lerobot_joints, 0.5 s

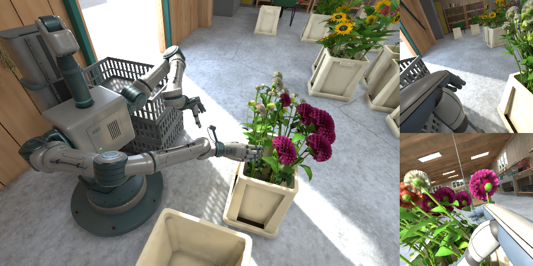R joints 100 -10 67 65 0 35 -25, 626 325 513, 24 85 -48, 94 -8 34, 93, tips 15 -13 121, 21 107 117, 4 108 121, -12 108 118, -28 105 96. L joints 169 67 32 140 17 161 -79, 374 334 554, 41 17 -90, 38 -92 0, 93, tips 15 10 122, 21 -103 119, 4 -105 123, -13 -106 119, -28 -102 98. Torso joints 263. Camera 759 -301 1146, -38 62 -68, 84 54 2
{"right_j1.pos": 99.6, "right_j2.pos": -10.1, "right_j3.pos": 66.7, "right_j4.pos": 65.1, "right_j5.pos": 0.0, "right_j6.pos": 35.4, "right_j7.pos": -25.1, "right_grip.pos": 100, "right_thumb_x.pos": 15.3, "right_thumb_y.pos": -12.8, "right_thumb_z.pos": 120.7, "right_index_x.pos": 20.9, "right_index_y.pos": 106.5, "right_index_z.pos": 117.5, "right_middle_x.pos": 3.9, "right_middle_y.pos": 108.4, "right_middle_z.pos": 121.0, "right_ring_x.pos": -12.4, "right_ring_y.pos": 108.4, "right_ring_z.pos": 117.8, "right_little_x.pos": -28.4, "right_little_y.pos": 104.7, "right_little_z.pos": 95.8, "left_j1.pos": 169.2, "left_j2.pos": 66.9, "left_j3.pos": 31.6, "left_j4.pos": 139.9, "left_j5.pos": 16.7, "left_j6.pos": 161.1, "left_j7.pos": -79.5, "left_grip.pos": 100, "left_thumb_x.pos": 15.0, "left_thumb_y.pos": 9.8, "left_thumb_z.pos": 122.0, "left_index_x.pos": 21.3, "left_index_y.pos": -103.4, "left_index_z.pos": 119.0, "left_middle_x.pos": 3.9, "left_middle_y.pos": -105.0, "left_middle_z.pos": 122.9, "left_ring_x.pos": -12.6, "left_ring_y.pos": -105.6, "left_ring_z.pos": 119.4, "left_little_x.pos": -28.3, "left_little_y.pos": -101.6, "left_little_z.pos": 98.4, "t1.pos": 262.7}

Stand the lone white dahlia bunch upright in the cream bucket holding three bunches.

{"right_j1.pos": 109.7, "right_j2.pos": 5.7, "right_j3.pos": 67.2, "right_j4.pos": 86.6, "right_j5.pos": 2.7, "right_j6.pos": 38.8, "right_j7.pos": -26.6, "right_grip.pos": 100, "right_thumb_x.pos": 14.4, "right_thumb_y.pos": -13.3, "right_thumb_z.pos": 120.5, "right_index_x.pos": 21.0, "right_index_y.pos": 107.2, "right_index_z.pos": 117.4, "right_middle_x.pos": 3.8, "right_middle_y.pos": 108.5, "right_middle_z.pos": 120.9, "right_ring_x.pos": -12.3, "right_ring_y.pos": 108.3, "right_ring_z.pos": 117.8, "right_little_x.pos": -28.4, "right_little_y.pos": 105.3, "right_little_z.pos": 95.2, "left_j1.pos": 169.1, "left_j2.pos": 66.8, "left_j3.pos": 31.7, "left_j4.pos": 139.9, "left_j5.pos": 16.8, "left_j6.pos": 161.1, "left_j7.pos": -79.5, "left_grip.pos": 100, "left_thumb_x.pos": 15.0, "left_thumb_y.pos": 9.8, "left_thumb_z.pos": 122.0, "left_index_x.pos": 21.3, "left_index_y.pos": -103.4, "left_index_z.pos": 119.1, "left_middle_x.pos": 3.9, "left_middle_y.pos": -104.9, "left_middle_z.pos": 122.9, "left_ring_x.pos": -12.6, "left_ring_y.pos": -105.6, "left_ring_z.pos": 119.4, "left_little_x.pos": -28.3, "left_little_y.pos": -101.5, "left_little_z.pos": 98.4, "t1.pos": 262.5}
